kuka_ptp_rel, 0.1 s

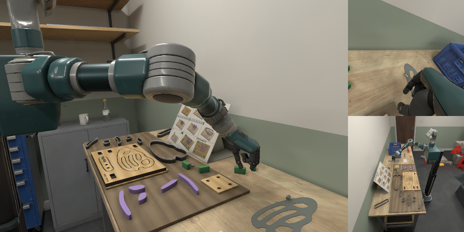R joints 92 49 -114 88 51 -66 108, 639 -296 99, 8 8 -99, 65 -76 0, 10, tips 15 29 124, 15 64 125, 6 44 74, -10 40 66, -21 39 59. Torso joints 818. Base. Camera 108 -782 416, 46 87 -19, 88 -48 -5

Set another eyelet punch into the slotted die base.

PTP_REL {A1 -0.95, A2 -2.28, A3 0.74, A4 -7.29, A5 2.46, A6 -0.01, A7 -3.35}
GRIP(10.4)
